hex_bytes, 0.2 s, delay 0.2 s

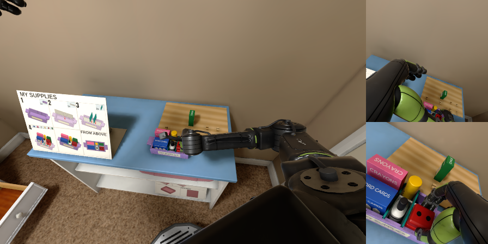R 0 593 384, -18 98 5, 18 -2 98, 35, tips 15 19 124, 23 69 125, 6 69 126, -10 43 56, -22 42 51. L -253 32 263, 75 62 22, 36 -11 -93, 96, tips 15 12 123, 21 -106 124, 4 -106 125, -13 -107 122, -28 -104 102. Base. Head -25 48. Camera 1423, 0 75 67, 100 0 0

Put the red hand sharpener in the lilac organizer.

82B8226F87DB8058317A48047B380280287180380086E8038027F081B7FB7F380E800800800800800800000800800800800800800800800800800800800800800800800800800800800
